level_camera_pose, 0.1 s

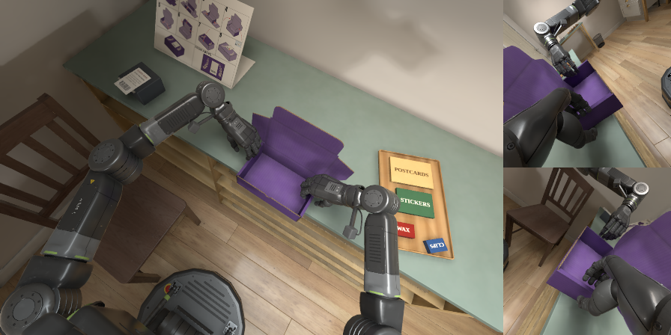R 227 731 218, -8 100 6, -82 -10 56, 30, tips 15 24 124, 21 69 125, 4 69 125, -12 69 121, -27 72 109. L 5 716 372, 9 99 -7, -81 11 57, 33, tips 15 -24 124, 21 -73 127, 4 -72 126, -13 -70 122, -27 -72 109. Base. Camera 1602, 5 91 40, 100 -5 0
R557683305492600506418490556030t500500500i500500500m500500500r500500500l500500500 L501679343509599493419511557033t500500500i500500500m500500500r500500500l500500500 B500500500

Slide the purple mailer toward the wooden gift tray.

R557683304492599506418490556030m500500501 L502680342509599494419511557032i500502499m500502499
